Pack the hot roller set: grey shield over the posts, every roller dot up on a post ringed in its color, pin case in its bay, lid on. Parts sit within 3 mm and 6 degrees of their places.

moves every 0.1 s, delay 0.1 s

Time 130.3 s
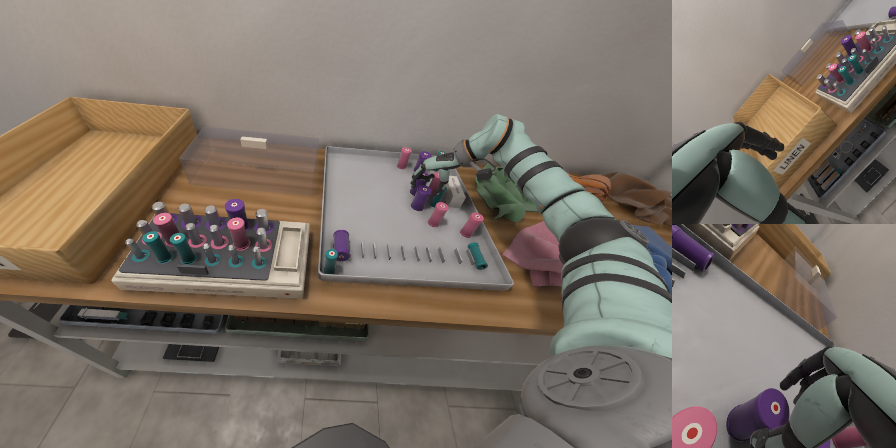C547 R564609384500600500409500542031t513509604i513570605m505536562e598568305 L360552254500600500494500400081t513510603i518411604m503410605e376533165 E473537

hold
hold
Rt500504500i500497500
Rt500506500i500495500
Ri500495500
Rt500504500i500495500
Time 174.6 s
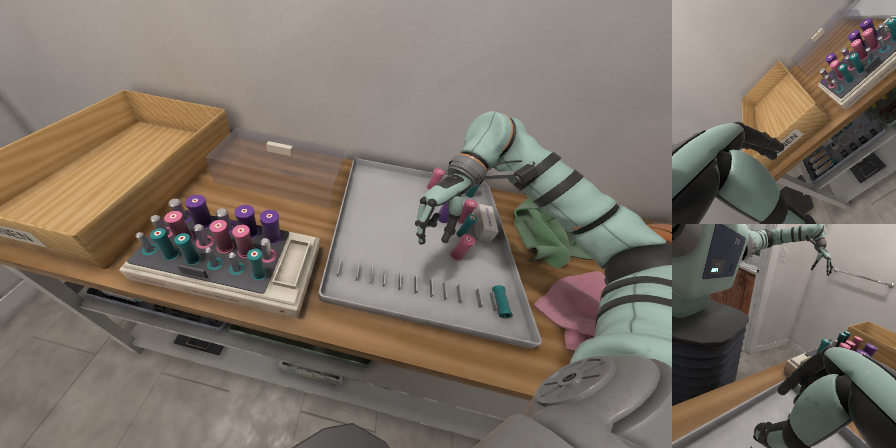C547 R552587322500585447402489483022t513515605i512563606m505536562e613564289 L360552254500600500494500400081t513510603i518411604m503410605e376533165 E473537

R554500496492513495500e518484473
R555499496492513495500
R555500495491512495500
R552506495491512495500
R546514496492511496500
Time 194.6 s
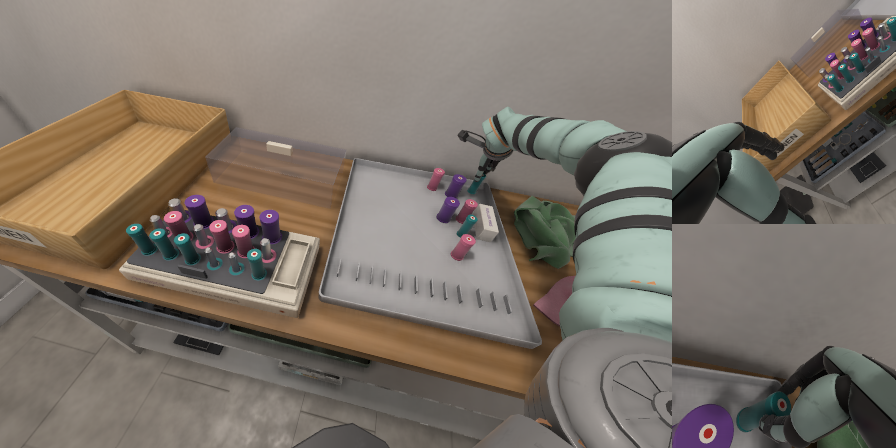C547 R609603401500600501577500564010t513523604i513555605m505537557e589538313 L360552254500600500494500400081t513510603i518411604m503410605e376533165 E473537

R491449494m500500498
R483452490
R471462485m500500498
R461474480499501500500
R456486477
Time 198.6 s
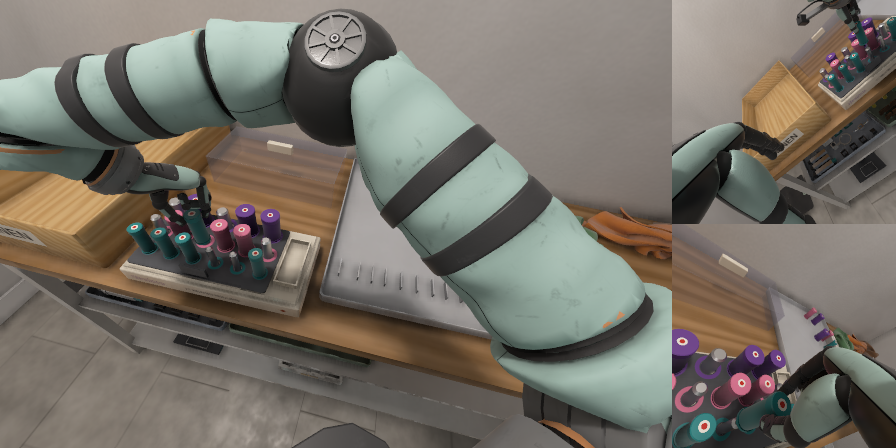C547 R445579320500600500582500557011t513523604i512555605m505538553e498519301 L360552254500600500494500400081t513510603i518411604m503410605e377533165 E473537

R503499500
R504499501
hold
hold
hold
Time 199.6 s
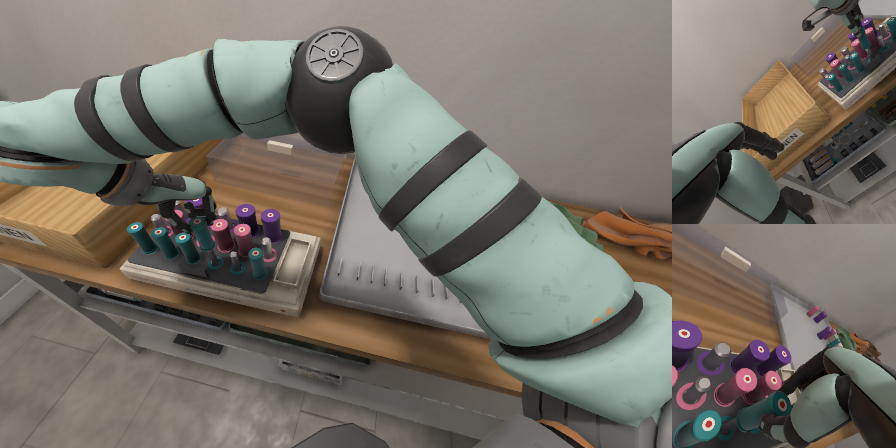C547 R446585320500600500582500557011t513523604i512555605m505538553e498523303 L360552254500600500494500400081t513510603i518411604m503410605e377533165 E473537

R502513499
R502517500
R501519500
R501517500
R502513499
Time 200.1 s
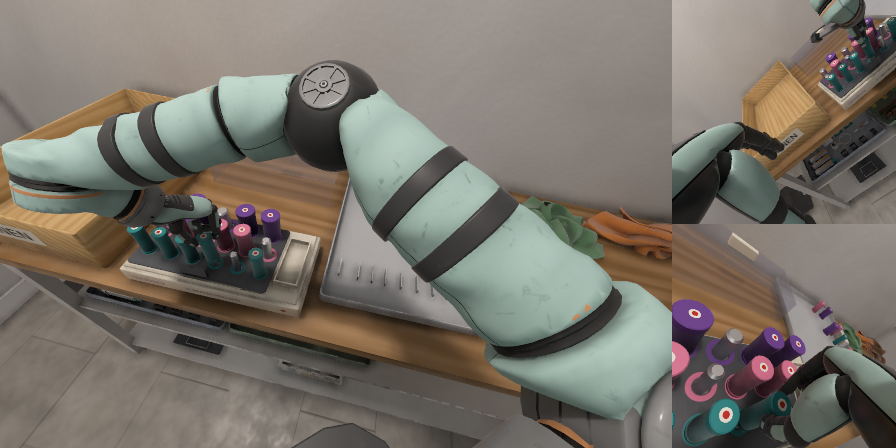C547 R446595320500600500582500557011t513523604i512555605m505538553e497529305 L360552254500600500494500400081t513510603i518411604m503410605e377533165 E473537

R502507499
hold
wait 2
R502499499t501505499i501495499
R502500499t501500500i500499500
R501499500t500499500i500501500
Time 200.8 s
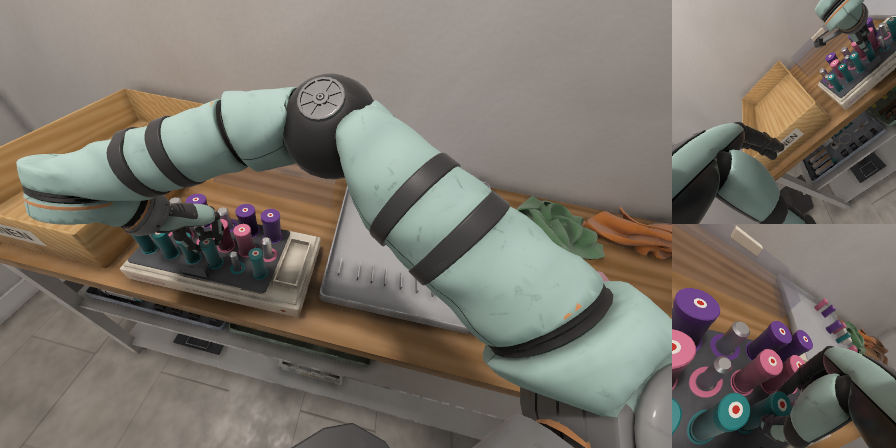C547 R446598320500600500582500557011t513523604i513556605m505538553e497531305 L360552254500600500494500400081t513510603i518411604m503410605e377533165 E473537

R501496500t500499500i500501500
R502489499t500498500i500502500
R503482499t500497500i500503500
R507476501t500494500i500506500m500499503
R514474505m500499506
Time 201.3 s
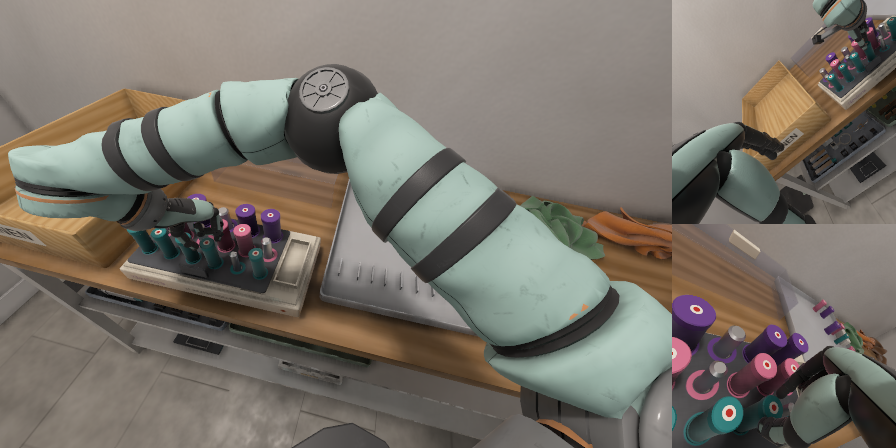C547 R447592320500600500582500557016t513520604i512559605m505538553e499526305 L360552254500600500494500400081t513510603i518411604m503410605e377533165 E473537

R529482511m500499506e525487515
R543491516t500498500m500500505e536491523
R550496519500499500500m500500504e541491523
R551499520e544494520
R551499520500499499500e544495516
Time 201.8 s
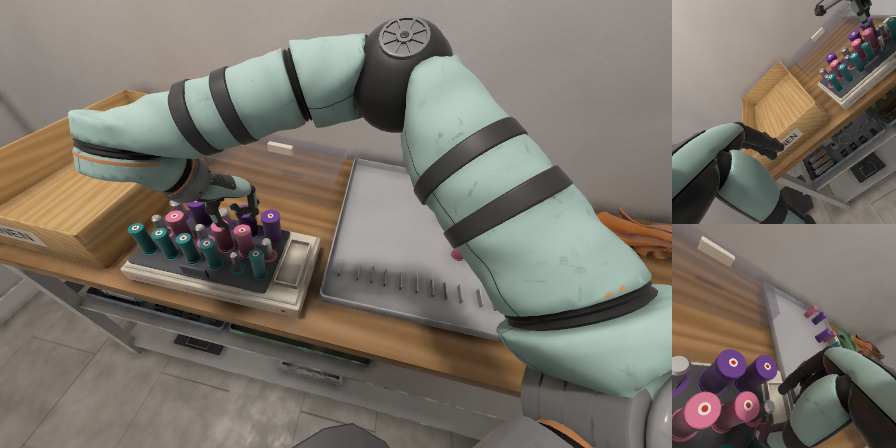C547 R466586328499600500582500558022t513515604i512564605m505536561e520519316 L360552254500600500494500400081t513510603i518411604m503410605e376533165 E473537

R551499519e544497513
R551499519
R550499519500499499500
R551499519
R551499519
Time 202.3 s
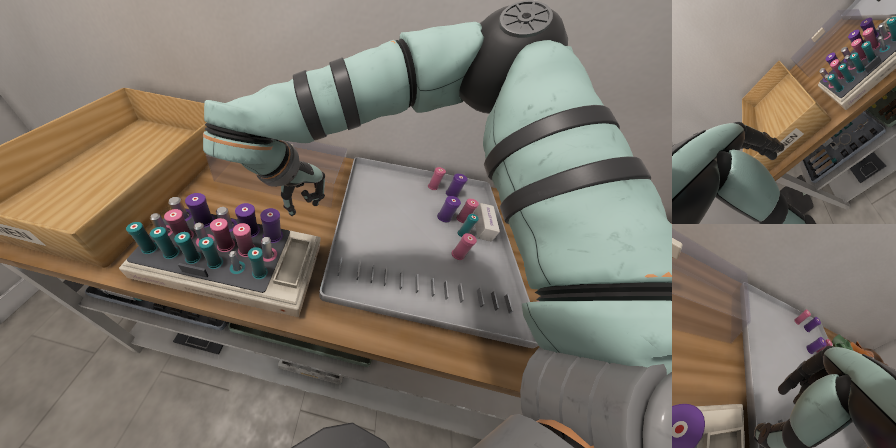C547 R493586338500600501580500560023t513515604i512564605m505536562e547516320 L360552254500600500494500400081t513510603i518411604m503410605e376533165 E473537

R550499519
R550499519500499499500
R550499519
R550498519500499500500
R550498519500499500500
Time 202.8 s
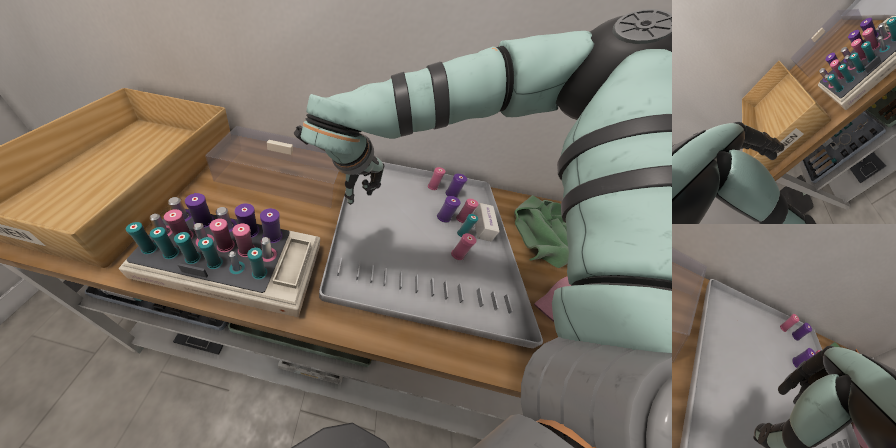C547 R520586349500600500580500561023t513515604i512564605m505536562e572516315 L360552254500600500494500400081t513510603i518411604m503410605e376533165 E473537

R550499519
R549499518500499499500
R549499518
R550499519501499500500
R550499519
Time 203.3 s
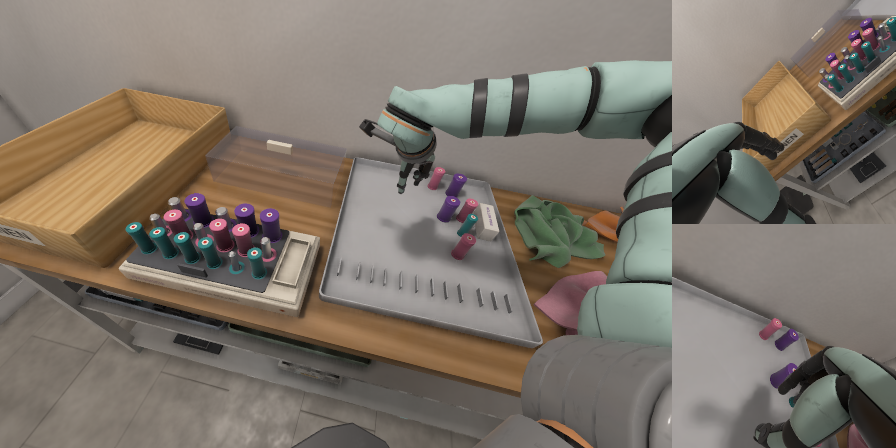C547 R547586360500600500578500562023t513515604i512564605m505536562e591520305 L360552254500600500494500400081t513510603i518411604m503410605e376533165 E473537

R549499519
R548500518500499499500
R546505517
R541513515501499500500
R529522511
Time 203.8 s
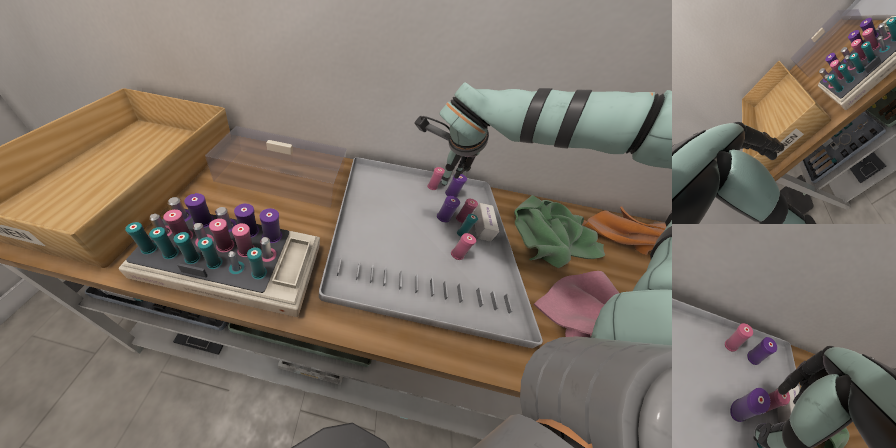C547 R574588371500600499577500563023t513515604i512564605m505536562e601525298 L360551254500600500494500400081t513510603i518411604m503410605e376533165 E473537

R518529507
R509527503
R503519500
R500509499
hold
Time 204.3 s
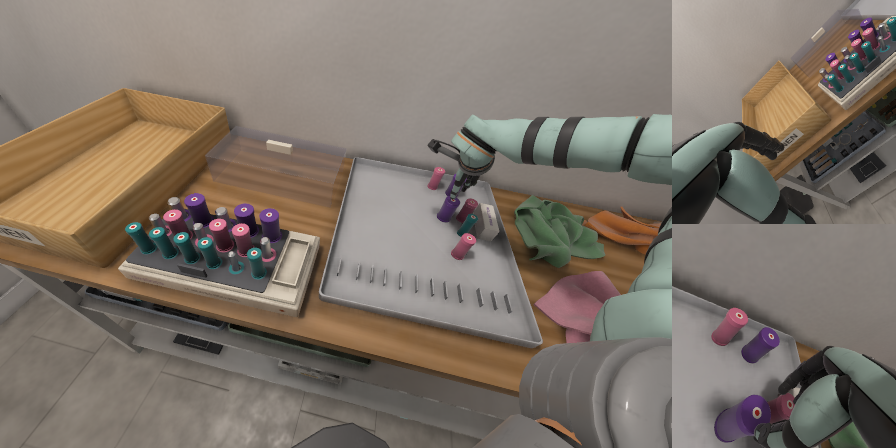C547 R581601373500600500577500564023t513515604i512564605m505536562e600528300 L360551254500600500494500400081t513510603i518411604m503410605e376533165 E473537

hold
hold
hold
R499499499
hold
R499498499
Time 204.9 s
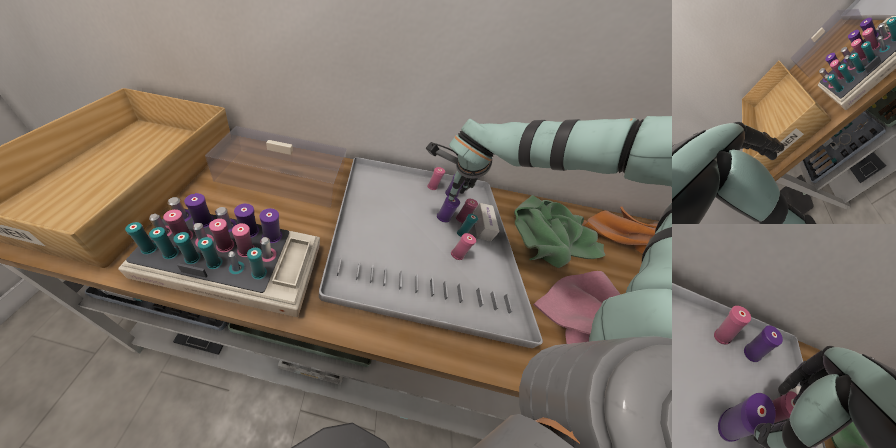C547 R581602373500600500577500564023t513515604i512564605m505536562e600528300 L360551254500600500494500400081t513510603i518411604m503410605e376533165 E473537

hold
hold
hold
R501501499t500495500i500505500
R501504499t500494500i500506500
R501508500
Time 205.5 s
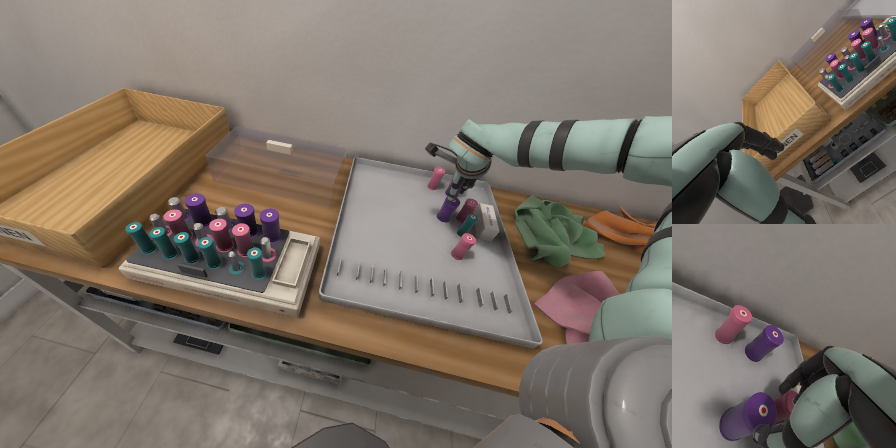C547 R580603373500600500577500564028t513511604i512568605m505537562e600528301 L360551254500600500494500400081t513510603i518411604m503410605e376533165 E473537

R501511500
R501512499
R501511499500499500500
R501507499
hold
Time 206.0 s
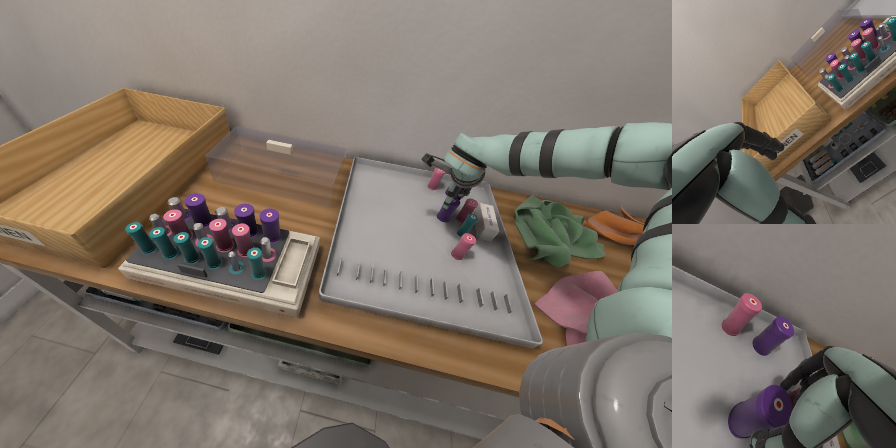C547 R581609374500600500577500564031t513509604i512570605m505537562e599530303 L360551254500600500494500400081t513510603i518411604m503410605e376533165 E473537

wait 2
Rt500506500i500495500
hold
Ri500495500
Rt500504500i500495500
Rt500504500i500495500
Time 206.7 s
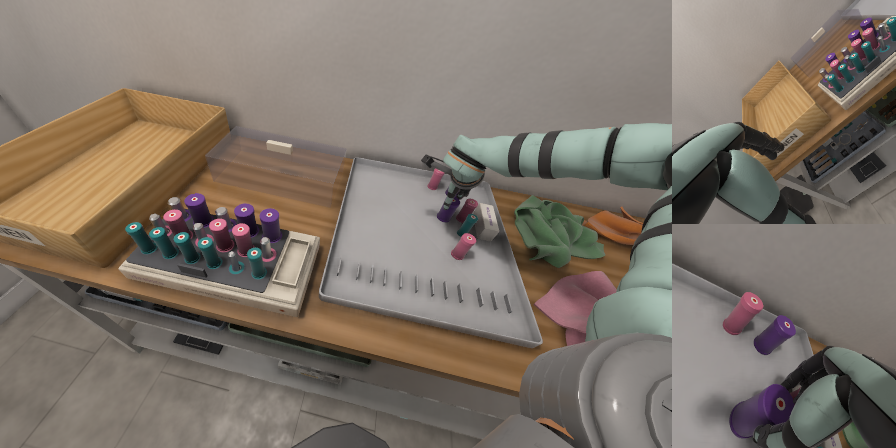C547 R581609374500600500577500564022t513515604i512563606m505537562e599530303 L360551254500600500494500400081t513510603i518411604m503410605e376533165 E473537

Rt499500500i500499500
Rt500503499i501496499
Rt500507499i501491498m500500498
Rt501511498i501489498m500500497
hold
R500493499t501511498i501490498m500500497
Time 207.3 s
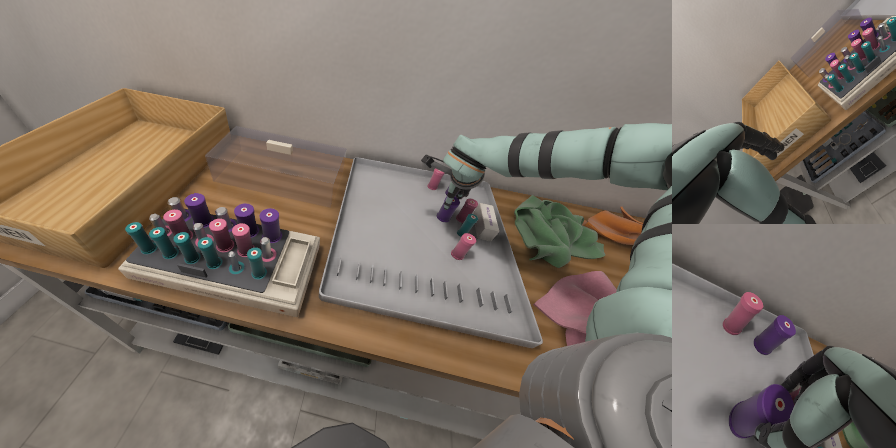C547 R581609374500600500577500564020t513516604i513561605m505537560e599530303 L360551254500600500494500400081t513510603i518411604m503410605e376533165 E473537

R500482499
R500470499m500500497
R500458499t501509499i501491499
R496451498t501508499i501492499m500500497
R489451497t501509499i501491499e499489496
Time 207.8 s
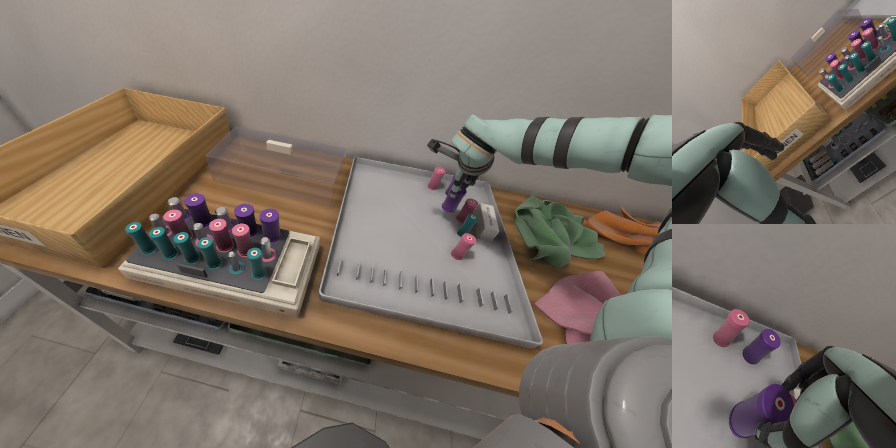C547 R580594374500600500577500564020t513516604i512562605m505537556e602527297 L360551254500600500494500400081t513510603i518411604m503410605e376533165 E473537

R478457496500498499500t500510498i501490498m500500498
R465466495500493499500i501489498m500501498
R456478493500488500500
R452488492500487500500i502489498
R450494491499486500500t501511498
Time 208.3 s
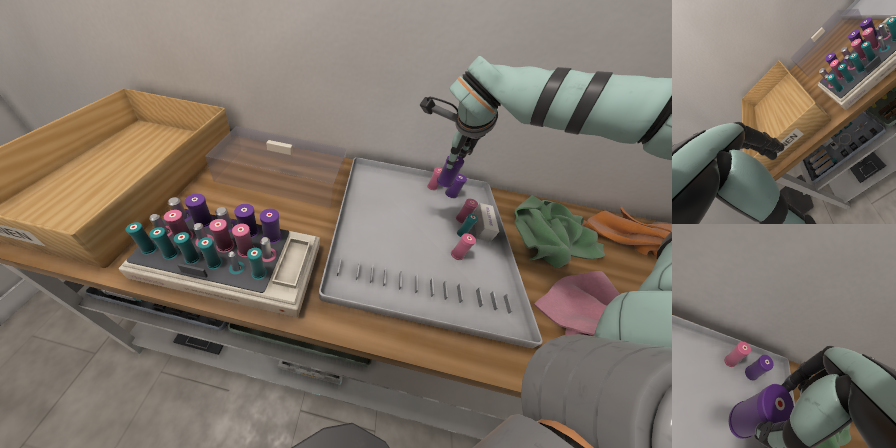C547 R563577371500600501568499573021t513516604i512561605m505538553e598522300 L360552254500600500494500400081t513510603i518411604m503410605e376533165 E473537

R450498491499486500500
R450499491500487501500
R450499491500486501500
R450498492500486501500
R451498491500486501500e472492515
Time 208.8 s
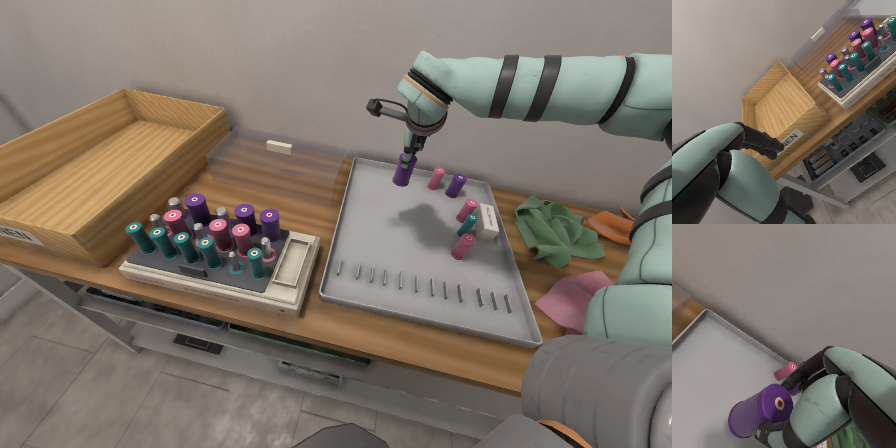C547 R535576367501600500546499589021t513516604i513561605m505538553e586518308 L360552254500600500494500400081t513510603i518411604m503410605e376533165 E473537

R451499491500486501500
R450498491500486501500
R450499492500486501500
R451499492500487501500
R451499492500487501500
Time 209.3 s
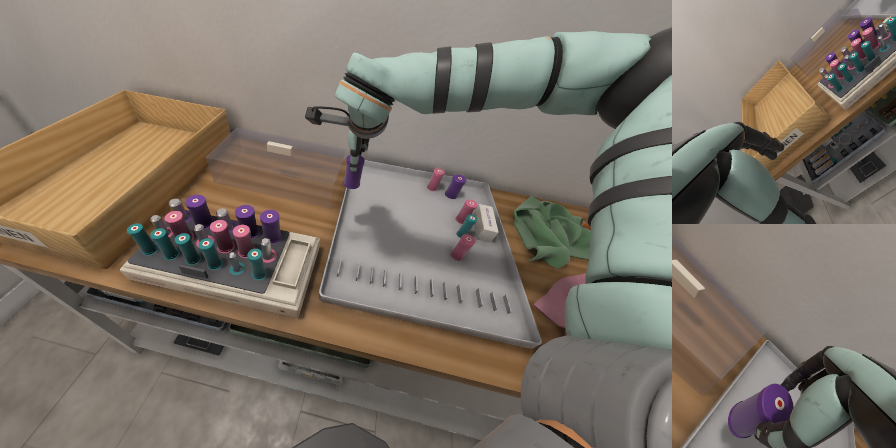C547 R506577363501600500521500598021t513516604i513561605m505538553e569516316 L360552254500600500494500400081t513510603i518411604m503410605e376533165 E473537

R451498492500486501500
R451498491500486501500
R450498491500486501500
R451498492501486501500
R451498492501486501500
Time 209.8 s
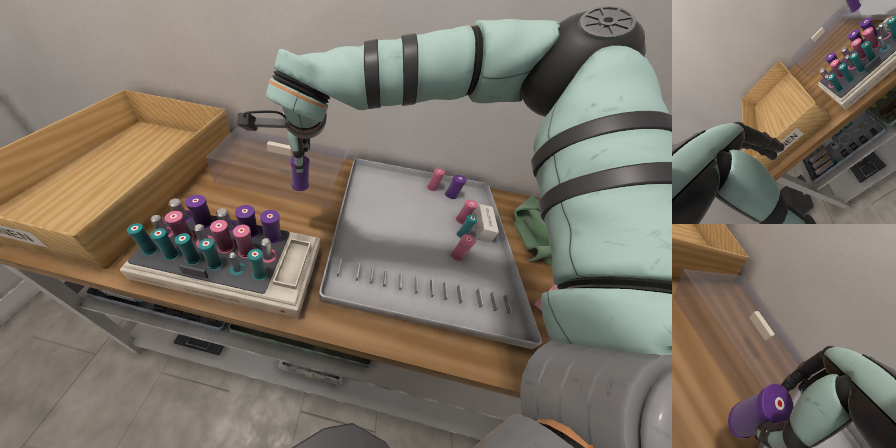C547 R478577358501600500495500600021t513516604i513561605m505538553e550517320 L360552254500600500494500400081t513510603i518411604m503410605e376533165 E473537

R451499492500486501500
R451498492500486501500
R451498493501486501500
R451498492501486501500
R451498492500486501500
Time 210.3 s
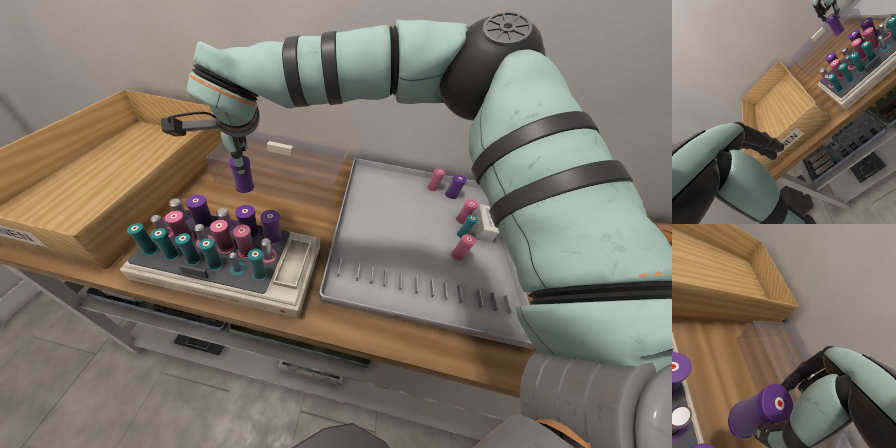C547 R450577354501600500469500595021t513516604i513561605m505538553e529521319 L360552254500600500494500400081t513510603i518411604m503410605e376533165 E473537

R451498493500487501500
R453498493501487501500t502511499
R455498493501487502500
R465501495501490502500
R479506497501494501500
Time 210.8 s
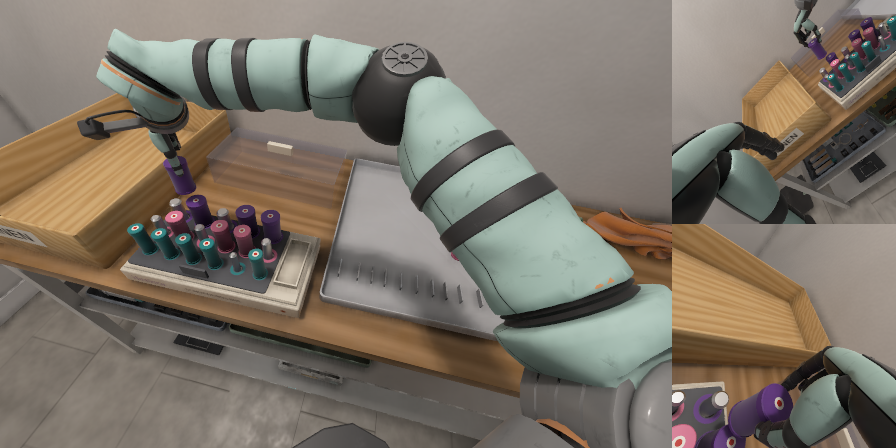C547 R424577349501600499447501585021t514516605i513561605m505538553e508528313 L360552254500600500494500400081t513510603i518411604m503410605e377533165 E473537

R491506499
R499502500t501509498i501491498
Rt500505499i500495499
Rt500504499i500496499m500500501
Rm500500502
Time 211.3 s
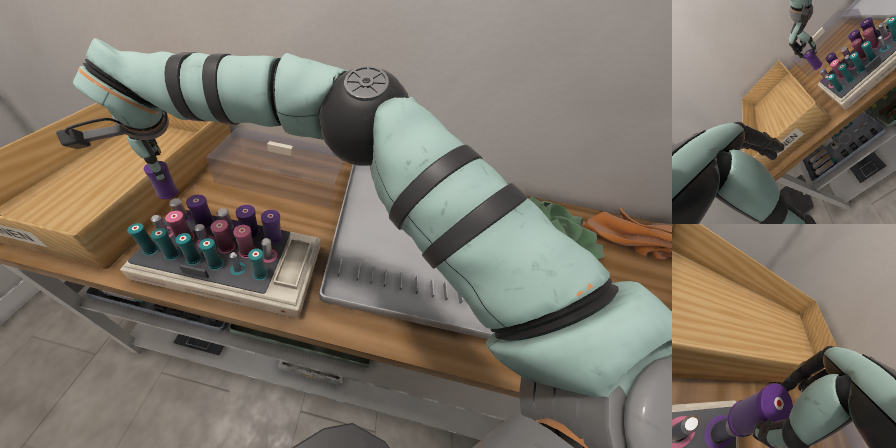C547 R419580349500600500444500583021t514516605i513562605m505538553e505530312 L360552254500600500494500400081t513510603i518411604m503410605e376533165 E473537

hold
Rm500499502
R503498500
hold
hold
hold
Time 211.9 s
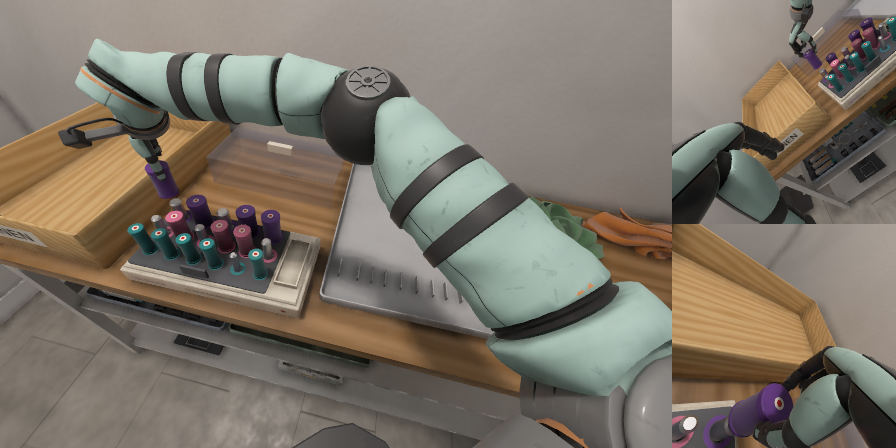C547 R419580349500600500444500583021t514516604i513562605m505537556e506530312 L360552254500600500494500400081t513510603i518411604m503410605e376533165 E473537

R503505500
R504512500
R504513500
R503511499
R502511499
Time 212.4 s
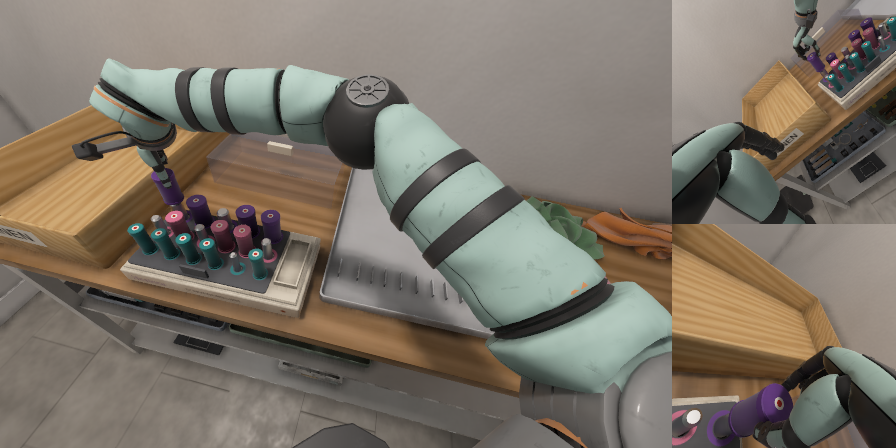C547 R420586349500600500444500583021t514516604i513562605m505537556e506533313 L360552254500600500494500400081t513510603i518411604m503410605e377533165 E473537

R502512499
R502516499
R501520499
R502518499
R502513499t499505499
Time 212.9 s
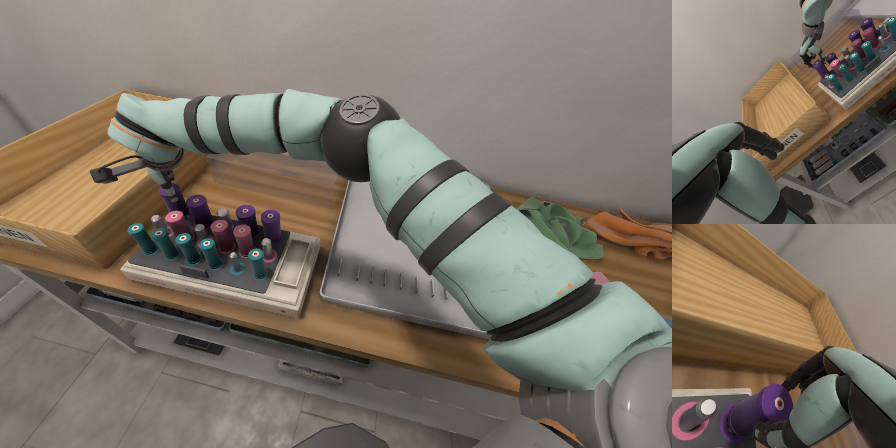C547 R420595349500600500444500583021t514516604i513562605m505537556e506538314 L360552254500600500494500400081t513510603i518411604m503410605e377533165 E473537

R502506499
R502501499
hold
hold
R502499499t499503500i500496500
Rt500501500i500499500
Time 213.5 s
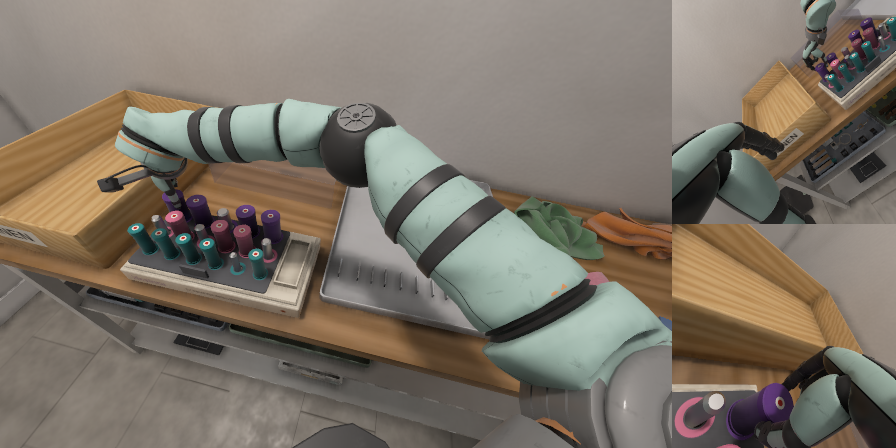C547 R420598349500600500444500583021t513516604i512563605m505537556e506539314 L360552254500600500494500400081t513510603i518411604m503410605e377533165 E473537

Rt500499500i500501500
R502496500t500499500
R502489500t500498500i500502500
R503482499t500498500
R507476501t500498500
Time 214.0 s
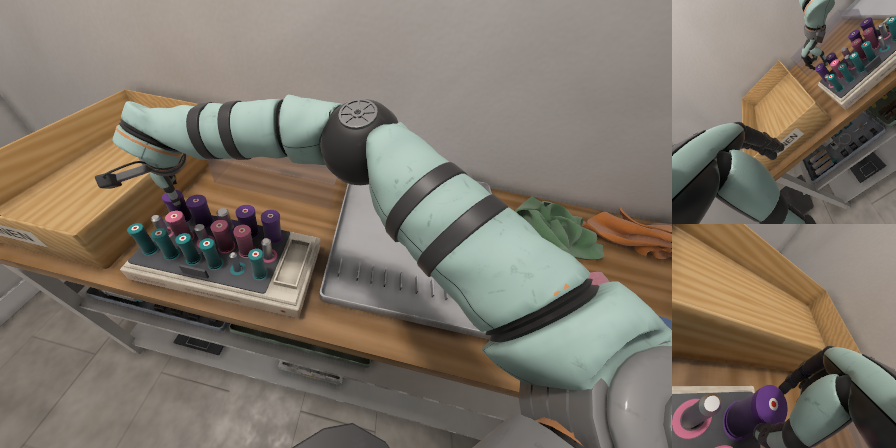C547 R420594349500600500444500583024t513514604i512565605m505537556e506537314 L360552254500600500494500400081t513510603i518411604m503410605e377533165 E473537

R515474504500501500500m500500503
R531482510500504500500m500500505
R545492515500507500500m500500505
R551497517499508500500i500501500
R553498518499509500500m500500502e540497514
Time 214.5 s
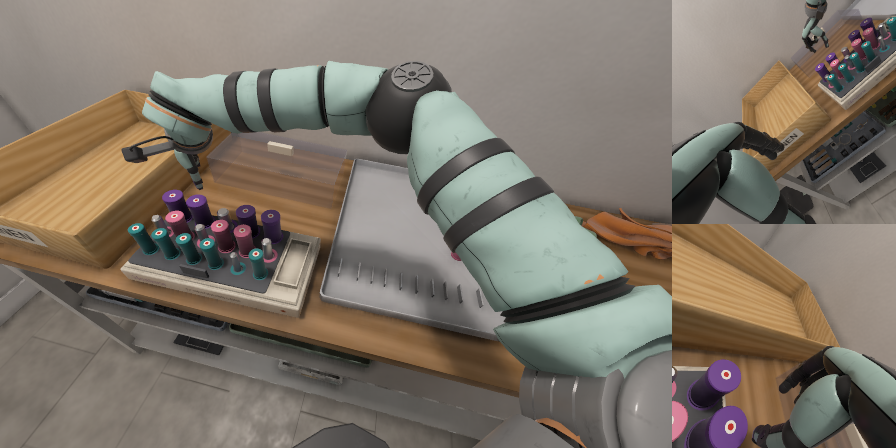C547 R438587356500600501451499587025t513513604i512566605m505536561e522529320 L360552254500600500494500400081t513510603i518411604m503410605e376533165 E473537

R552499518500509500500e541499511
R552499518500509499500e537496507
R552499517499509499500
R552499517499509500500
R553498518500509499500
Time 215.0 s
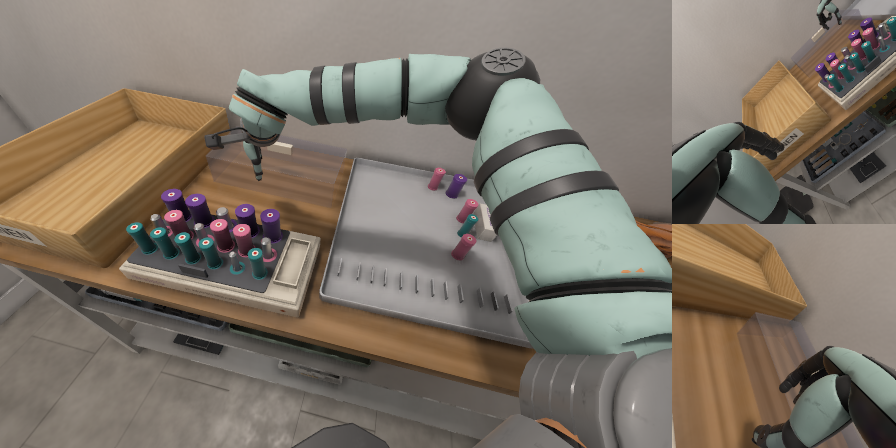C547 R466586365499600501467499594026t513513604i512566605m505536562e546526323 L360552254500600500494500400081t513510603i518411604m503410605e376533165 E473537

R552499518500509499500
R551499518499509500500
R552499518499509500500
R552499517500509499500
R551499517500509499500
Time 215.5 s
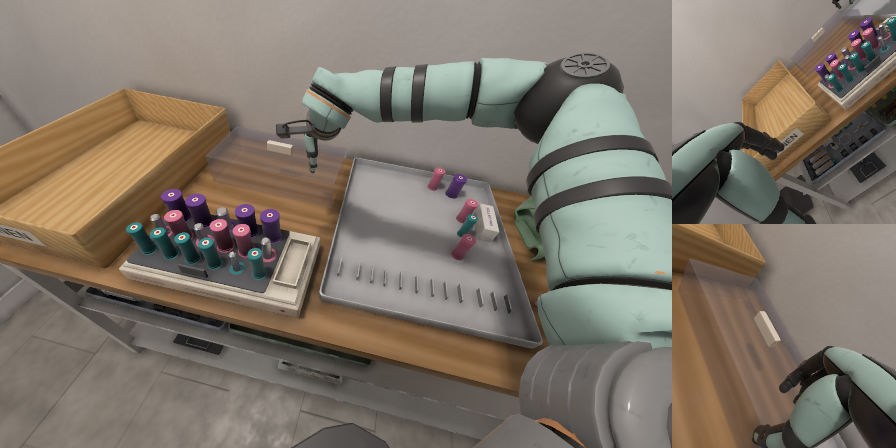C547 R494586375500600500483500599026t513513604i512566605m505536562e565525321 L360552254500600500494500400081t513510603i518411604m503410605e376533165 E473537

R551499517500509500500
R551499518500509500500
R551499518500509499500
R551498517500509499500
R551498517500509500500
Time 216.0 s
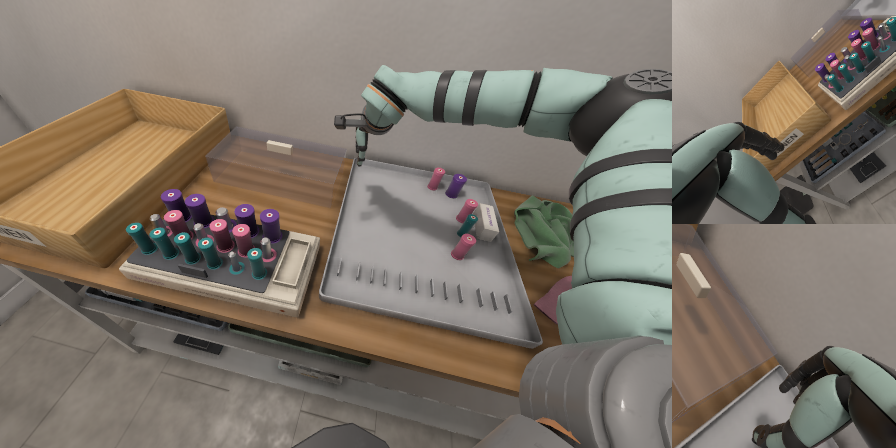C547 R522586386500600500501500600026t513513604i512566605m505536562e579527316 L360552254500600500494500400081t513510603i518411604m503410605e376533165 E473537

R551499517500509500500
R551499517501509500500
R551498517501508500500
R550498517500509499500
R550499517500509499500
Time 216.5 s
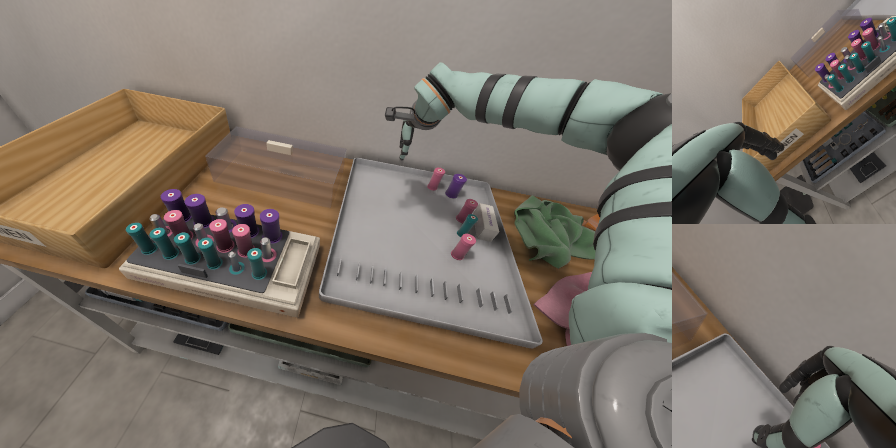C547 R550586396500600500517500598026t513513604i512566605m505536562e588529311 L360552254500600500494500400081t513510603i518411604m503410605e376533165 E473537

R550499517501509500500
R550499517501509500500
R547504516500508500500
R542513514500508500500
R531523510501505499500e493512508
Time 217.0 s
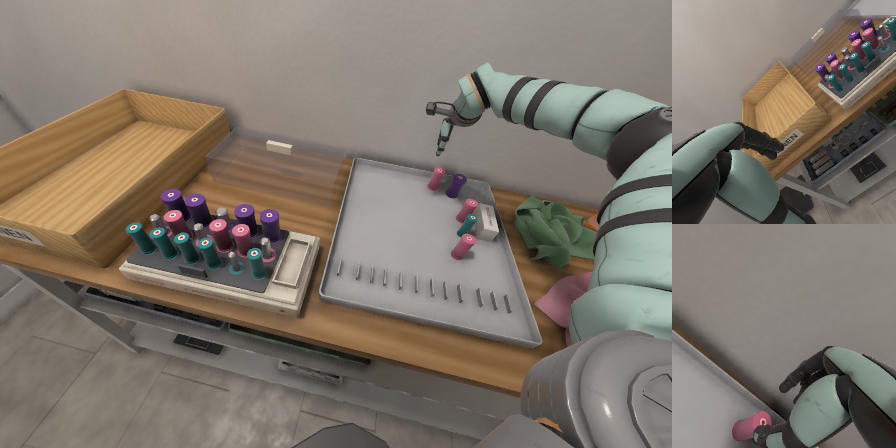C547 R576589405499600499533501594026t513513604i512566605m505536562e589533312 L360552254500600500494500400081t513510603i518411604m503410605e376533165 E473537

R520530506
R510526503
R503519500
R500509499
hold
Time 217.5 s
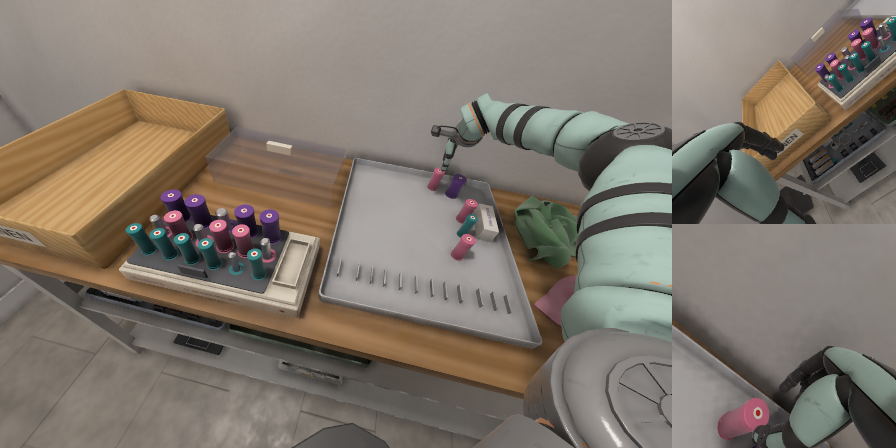C547 R582602407500600500534500594026t513513604i512566605m505536562e587538314 L360552254500600500494500400081t513510603i518411604m503410605e376533165 E473537

hold
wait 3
R499499498
hold
hold
hold
